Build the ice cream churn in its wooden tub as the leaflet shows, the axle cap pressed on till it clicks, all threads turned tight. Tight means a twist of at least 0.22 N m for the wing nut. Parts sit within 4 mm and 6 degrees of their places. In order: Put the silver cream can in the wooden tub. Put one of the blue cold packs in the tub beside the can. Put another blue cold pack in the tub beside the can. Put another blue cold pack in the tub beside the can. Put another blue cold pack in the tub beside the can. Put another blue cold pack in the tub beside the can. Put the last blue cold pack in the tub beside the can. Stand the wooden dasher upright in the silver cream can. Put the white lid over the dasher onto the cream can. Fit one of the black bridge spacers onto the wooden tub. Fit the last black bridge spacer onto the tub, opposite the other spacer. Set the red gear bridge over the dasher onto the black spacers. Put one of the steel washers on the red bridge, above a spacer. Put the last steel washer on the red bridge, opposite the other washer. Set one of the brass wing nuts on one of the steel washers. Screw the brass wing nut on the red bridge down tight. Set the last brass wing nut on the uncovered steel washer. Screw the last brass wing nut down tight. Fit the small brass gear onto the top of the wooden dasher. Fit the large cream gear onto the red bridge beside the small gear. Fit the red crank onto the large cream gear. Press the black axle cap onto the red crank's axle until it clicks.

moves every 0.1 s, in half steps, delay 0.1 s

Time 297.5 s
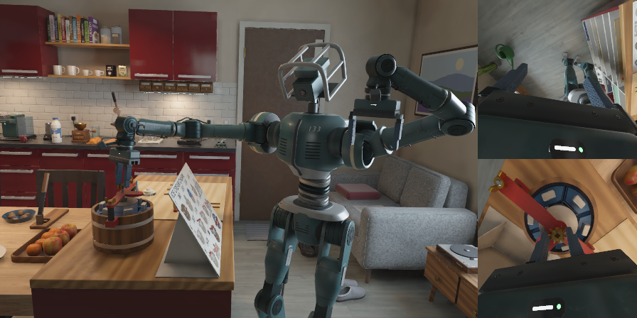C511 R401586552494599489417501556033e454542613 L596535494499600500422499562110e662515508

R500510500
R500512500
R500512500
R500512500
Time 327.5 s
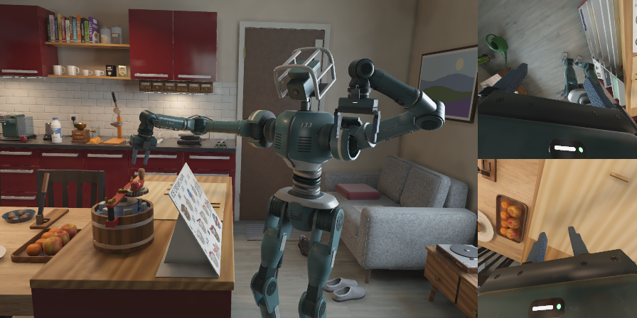C511 R389587650476597509581514557042e454546697 L596535530499600500422499562110e661515545

R462546593513476509500
R462546593513476509500
R460544594513476509500
R461544596513476509500
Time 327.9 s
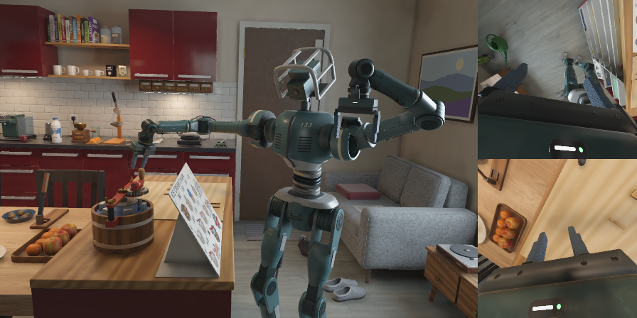C511 R380598670468594513567513573042e458547708 L596535530499600500422499562110e661515545

R463546595513476509500
R462546593515478508500
R462546593515478508500
R464550588515478508500
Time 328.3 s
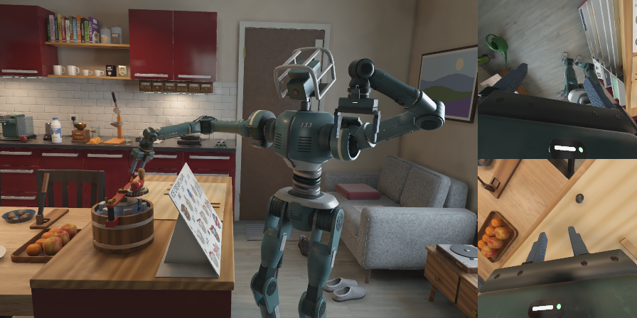C511 R372608691459590516553509585042e461547713 L596535530499600500422499562110e661515545

R467556584515480508500
R470558569511484506500
R478558552511488504500
R489546527
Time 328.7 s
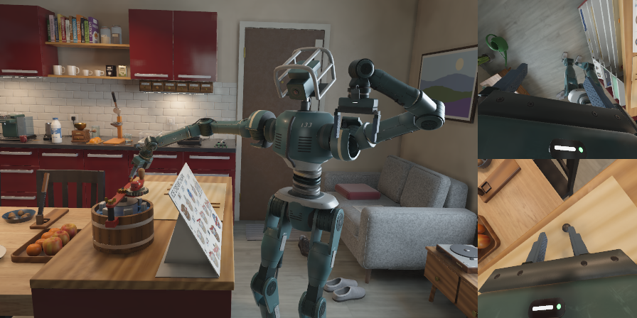C511 R364619709452586518539502592042e461550712 L596535530499600500422499562110e661515545

R496530511503498501500
R499514503
hold
hold
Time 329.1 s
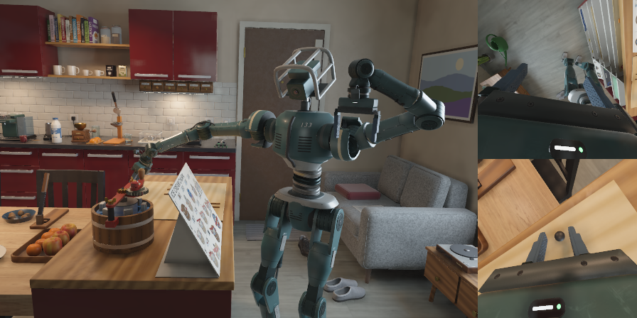C511 R363627713451585519536500593042e459553709 L596535530499600500422499562110e661515545

R500500500
hold
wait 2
R501514502
R501528502498500501500
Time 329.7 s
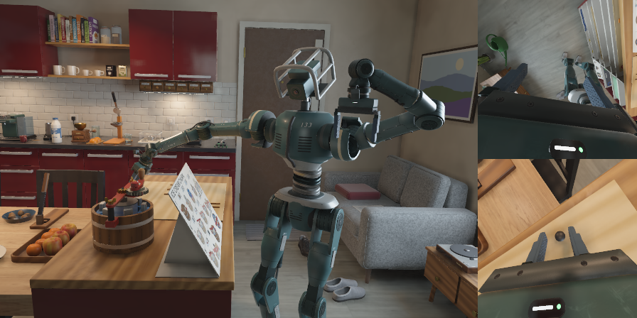C511 R363628713451585519536500593042e459554709 L596535530499600500422499562110e661515545

R501534502
R499532503
R500526500
R500516500
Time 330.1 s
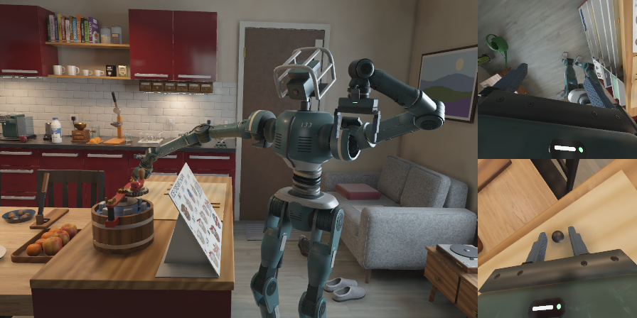C511 R363634714450585519536500593042e459556707 L595535530499600500422499562110e661515545

R500508500
hold
hold
R500500500
R500500500500498500468
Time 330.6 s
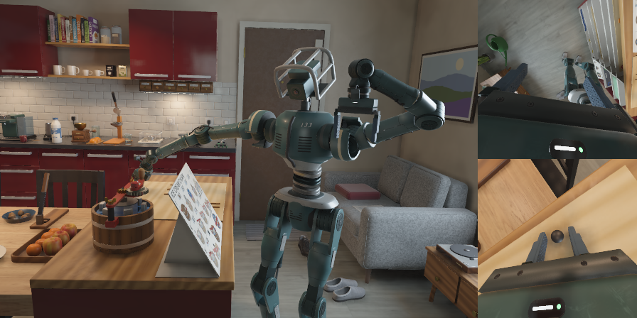C511 R363636714451585519536500593042e458558706 L596535530499600500422499562110e661515545

hold
R500500500500500500500
hold
hold
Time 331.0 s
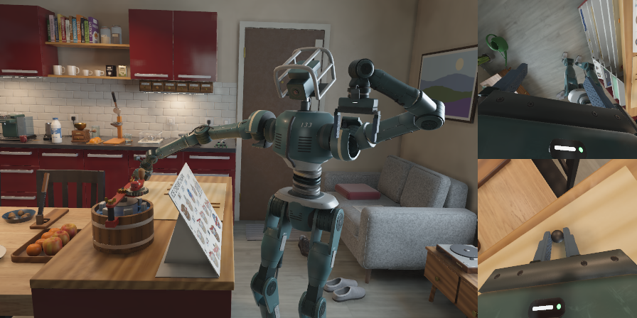C511 R363636714450585519536500593023e458558706 L596535530499600500422499562110e661515545

hold
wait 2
R501476497
R504450489500498500500
R513434465500490496500
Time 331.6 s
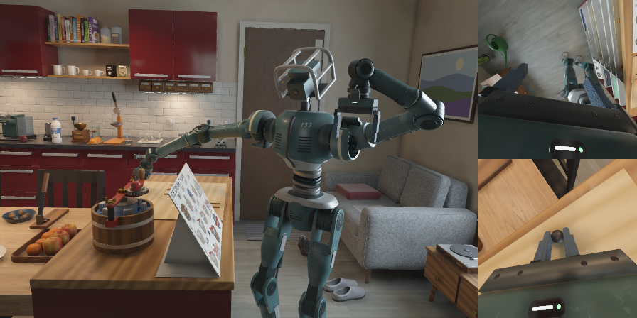C511 R363632713450585519535500594023e459557707 L595535530499600500422499562110e661515545

R521432437500480491500
R526438419502476490500
R530446409501474488500
R532454403501470488500
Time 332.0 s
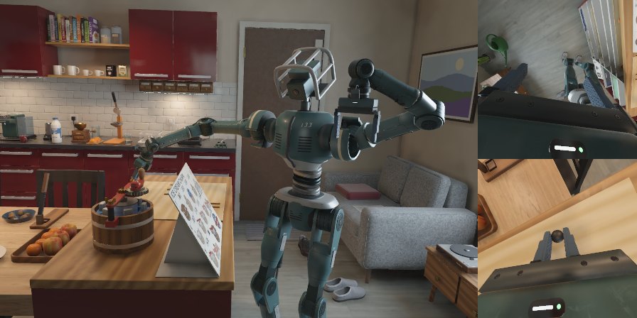C511 R368618699453587512521498598023e462549714 L596535530499600500422499562110e661515545

R533458401502470490500
R533460401500470491500
R533460401500470491500
R535460400498468492500
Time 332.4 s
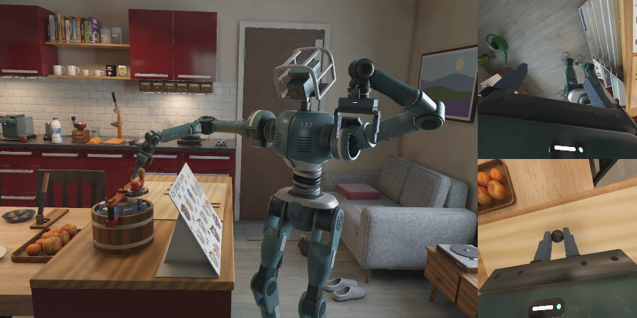C511 R375608678458590503498496600023e462547714 L596535530499600500422499562110e661515545

R532460399498468492500
R533460401498470492500e484498475
R533460401497470495500e482496471
R535458400498468496500e483498468
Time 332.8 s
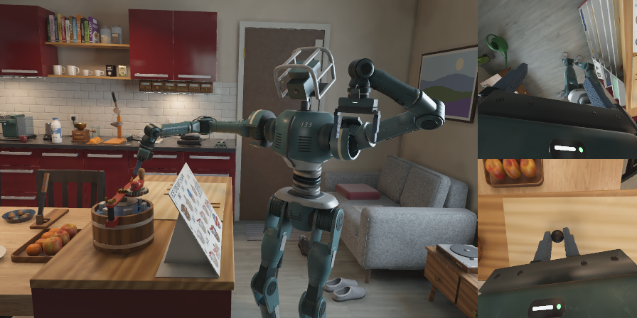C511 R383598653464593491472498596023e458547708 L595535530499600500422499562110e661515545

R535458400498468496500e480498461
R533458401496470497500
R533458401496470497500
R533458401496468497500
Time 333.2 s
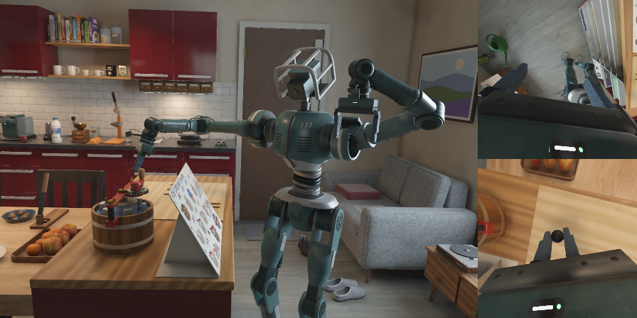C511 R389590634468593483453500588023e455547702 L596535530499600500422499562110e661515545

R533458401496468500500
R533458401495470503500
R536458402494470501500
R536458402494468501500
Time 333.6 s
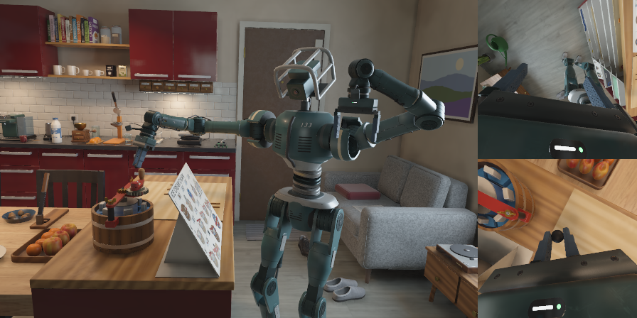C511 R397581612473592473433503574023e452546690 L596535530499600500422499562110e661515545

R533456401495468503500
R533458401494470505500
R533458401492470506500
R535462400492470506500
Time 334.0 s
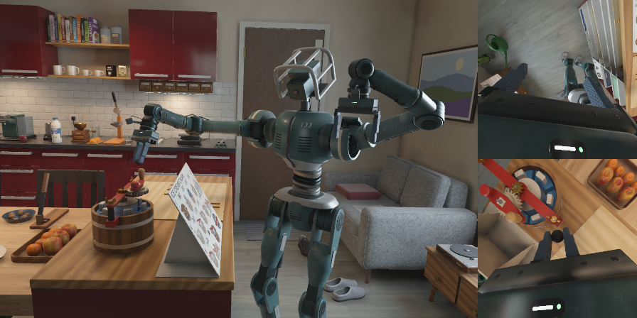C511 R404572591479591463417504556023e450544676 L596535530499600500422499562110e661515545

R536466397492470506500
R536474397493468508500
R535484400491470509500
R530506413491474509500
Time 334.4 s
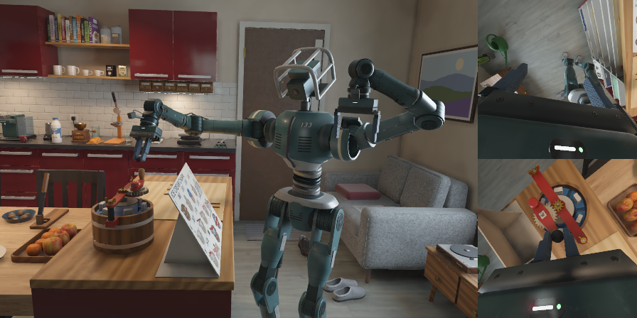C511 R413565565485587452405502532023e451541655 L596535530499600500422499562110e661515545

R522526434494480505500
R511532462495490503500
R504526485496496502500
R502514499
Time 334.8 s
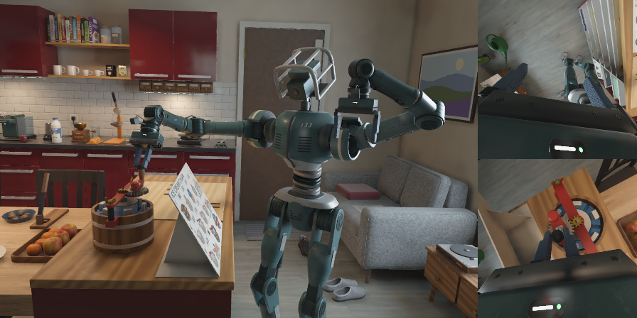C511 R416570556488585448403500523023e453544650 L595535530499600500422499562110e661515545

R501504502
hold
hold
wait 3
R494514487503500501500
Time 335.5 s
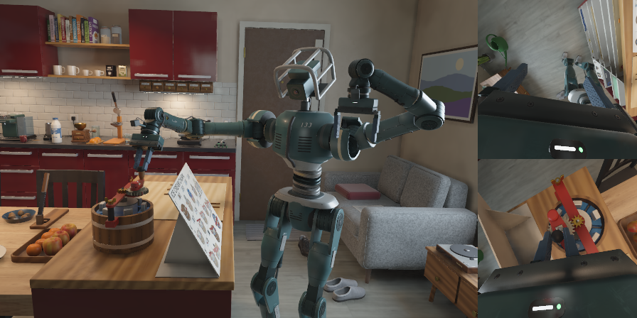C511 R416571556488584448403500523023e453545650 L596535530499600500422499562110e661515545

R488530475504500500500
R489536476
R493532486502500499500
R496524495
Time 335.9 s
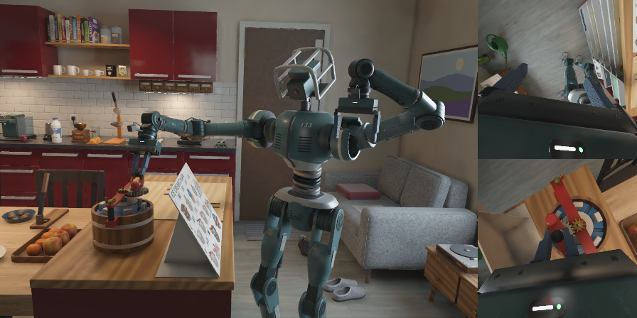C511 R414577552488586450403500523023e455546644 L596535530499600500422499562110e661515545

R500516500
R500512500
R500512500
R500512500
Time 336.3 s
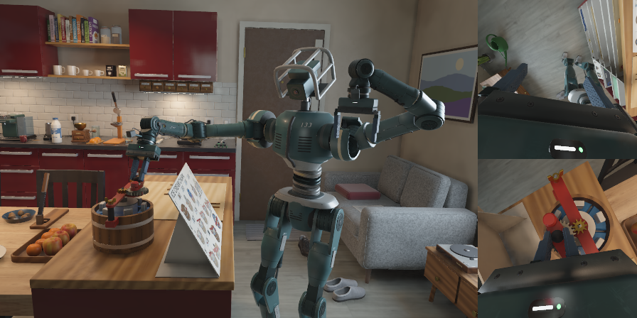C511 R414580551488586450403500523023e455547644 L596535530499600500422499562110e661515545

R499512498
R499516498
R498520496
hold
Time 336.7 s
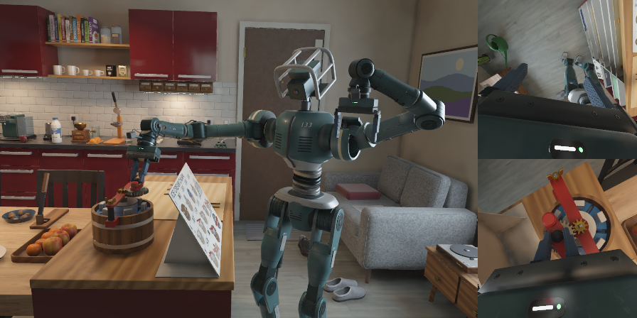C511 R414581551488585449403500523023e455548644 L596535531499600500422499562110e661515545

hold
hold
R499512498
R500506500
R500502500
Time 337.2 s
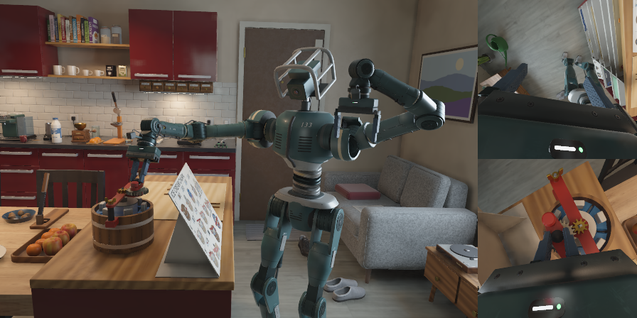C511 R414581551488585449403500523023e455548644 L596535530499600500422499562110e661515545

R500498500
hold
R500496500
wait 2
R501496502501500502510
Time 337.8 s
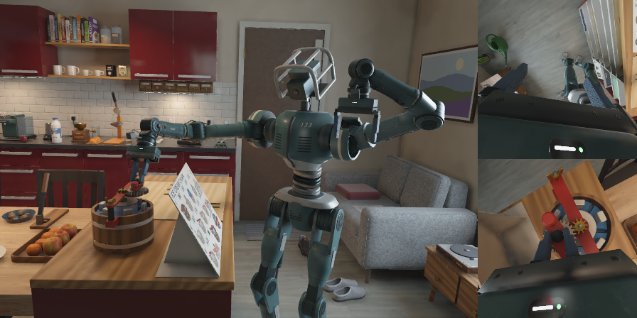C511 R414581551489586450403500522023e455548644 L595535530499600500422499562110e661515545

R501496502501500502509
hold
hold
hold
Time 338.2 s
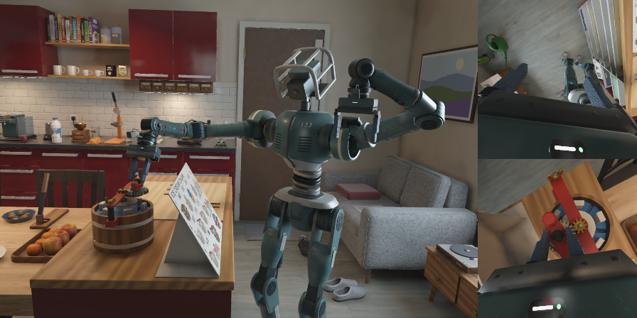C511 R414581552488586450403499523032e455547644 L596535530499600500422499562110e661515545

hold
R500502500
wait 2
R500476500
R500450500
R502424508
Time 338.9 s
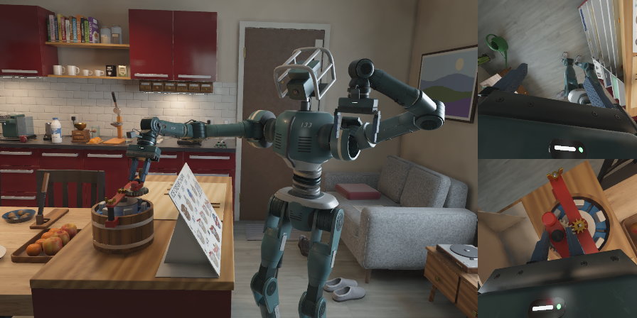C511 R414579552488586450403499522032e455547644 L595535530499600500422499562110e661515545

R507416523500500500540
R514436558500500500540
R519466588499500498540
R522486603499500498537e475506611
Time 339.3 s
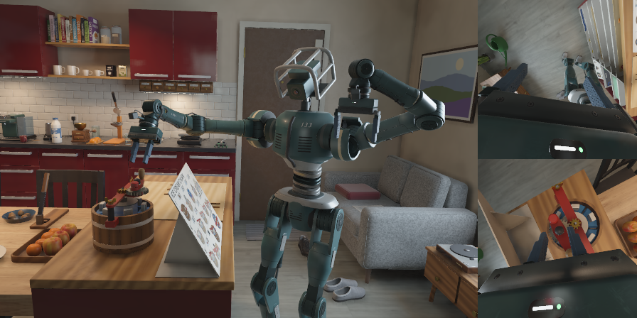C511 R415563558488586450403499523043e453540649 L596535530499600500422499562110e661515545

R524492604e485504613
R529492604
R527490604
R525492605
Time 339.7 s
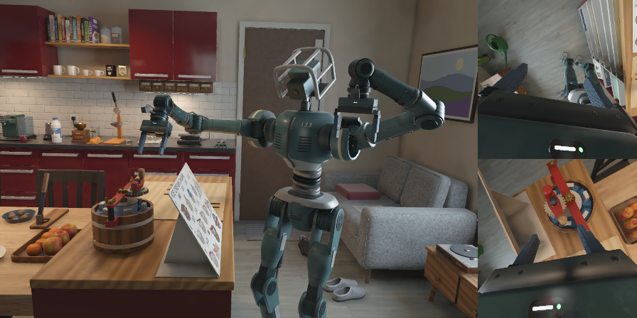C511 R421560583487585450403499523080e450542679 L596535530499600500422499562110e661515545

R524492604
R524492604
R526492603
R524492593
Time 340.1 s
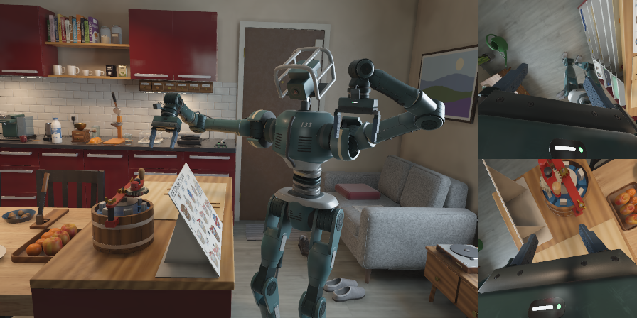C511 R426558603487585450403499523080e453543695 L595535530499600500422499562110e661515545

R519494577
R512496554
R508498532
R504500514
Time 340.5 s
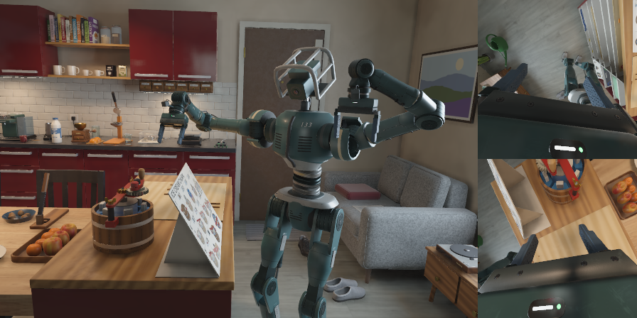C511 R430557620487586450403499523080e460543712 L596535530499600500422499562110e661515545

hold
hold
hold
hold
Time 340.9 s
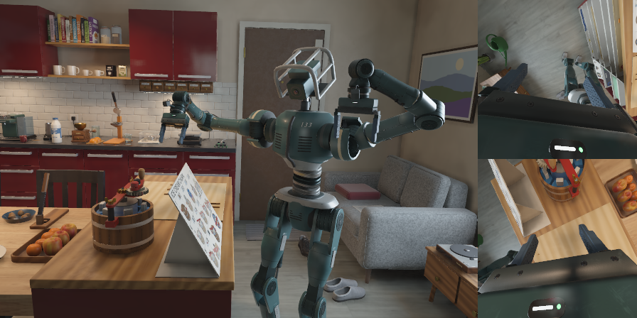C511 R431557621488586450403499523080e460543712 L596535530499600500422499562110e661515545

hold
hold
hold
hold
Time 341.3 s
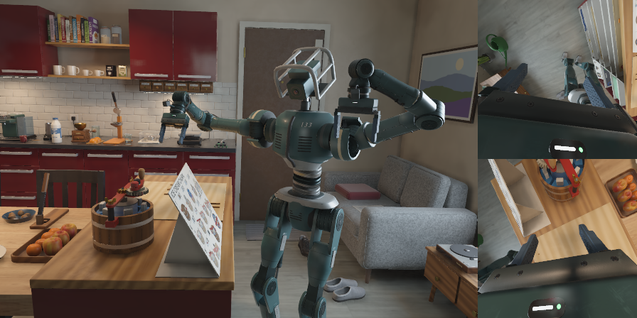C511 R431557621488586450403499523080e460543712 L596535530499600500422499562110e661515545

hold
hold
hold
hold
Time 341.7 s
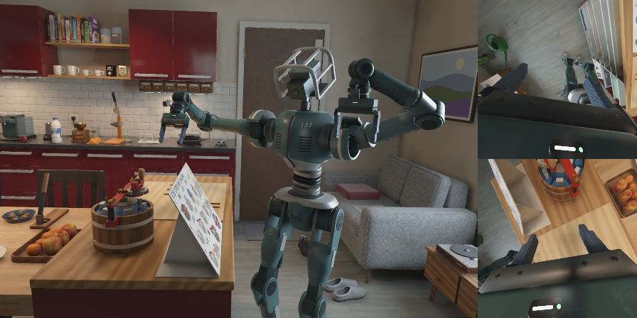C511 R431557621488586450403499523080e460543712 L596535530499600500422499562110e661515545

done
